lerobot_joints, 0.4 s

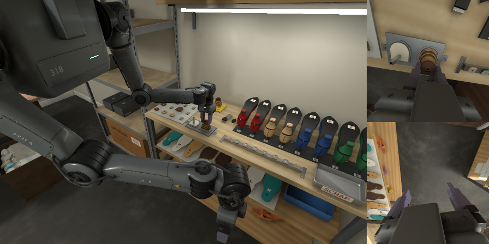R joints 31 -8 -14 56 1 -88 16, 584 -90 115, 0 0 -100, 0 -100 0, 94. L joints 2 4 22 89 48 -94 4, 372 463 81, 0 0 -100, 96 -28 0, 37. Torso joints 614. Base. Camera 577 -374 699, -32 75 -59, 93 36 -4
{"right_j1.pos": 30.9, "right_j2.pos": -8.4, "right_j3.pos": -13.8, "right_j4.pos": 56.4, "right_j5.pos": 0.5, "right_j6.pos": -88.4, "right_j7.pos": 15.6, "right_grip.pos": 100, "left_j1.pos": 2.1, "left_j2.pos": 4.3, "left_j3.pos": 21.7, "left_j4.pos": 89.2, "left_j5.pos": 47.8, "left_j6.pos": -94.3, "left_j7.pos": 4.4, "left_grip.pos": 39, "t1.pos": 613.8, "forward.pos": 0.0, "left.pos": 0.0, "turn_left.pos": 0.0}

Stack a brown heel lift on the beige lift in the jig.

{"right_j1.pos": 30.9, "right_j2.pos": -8.4, "right_j3.pos": -13.8, "right_j4.pos": 56.4, "right_j5.pos": 0.5, "right_j6.pos": -88.4, "right_j7.pos": 15.6, "right_grip.pos": 100, "left_j1.pos": 3.3, "left_j2.pos": 2.5, "left_j3.pos": 24.0, "left_j4.pos": 86.7, "left_j5.pos": 46.7, "left_j6.pos": -91.2, "left_j7.pos": 3.0, "left_grip.pos": 0, "t1.pos": 613.8, "forward.pos": 0.0, "left.pos": -0.1, "turn_left.pos": 0.0}
